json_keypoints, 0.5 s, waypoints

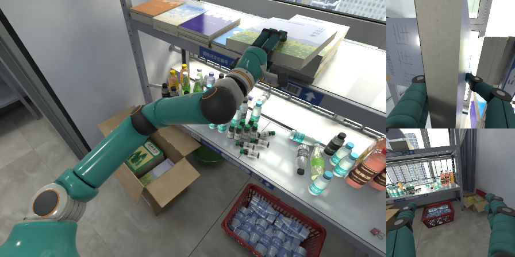R 331 -386 768, 91 41 -7, 40 -91 -8, 126, tips 0 -75 146, 12 74 147, -12 74 147. L 723 351 1252, 80 57 21, 18 11 -98, 19, tips 0 34 145, 12 -3 145, -12 -1 145. Base. Camera 419 -67 1477, 15 65 -74, 97 -24 -2
{"right": {"points": [221.9, -435.6, 776.0, 301.6, -319.9, 773.8, 360.6, -453.0, 761.5], "thumb": [0.0, -74.9, 145.6], "index": [11.5, 73.7, 146.7], "middle": [-11.5, 73.7, 146.7]}, "left": {"points": [627.0, 283.0, 1226.4, 726.0, 353.3, 1232.3, 719.1, 348.8, 1270.8], "thumb": [0.0, 34.4, 145.0], "index": [11.5, -2.6, 144.8], "middle": [-11.5, -1.3, 145.0]}, "base": [0.0, 0.0, 0.000]}

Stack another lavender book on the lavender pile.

{"right": {"points": [221.6, -435.9, 775.9, 301.3, -320.2, 773.7, 360.3, -453.3, 761.4]}, "left": {"points": [706.4, 336.6, 1203.0, 804.0, 405.2, 1220.6, 799.0, 402.0, 1244.1], "thumb": [0.0, 4.9, 136.8], "index": [11.5, 15.8, 133.3], "middle": [-11.5, 21.0, 129.6]}, "base": [0.1, 0.1, 0.000]}
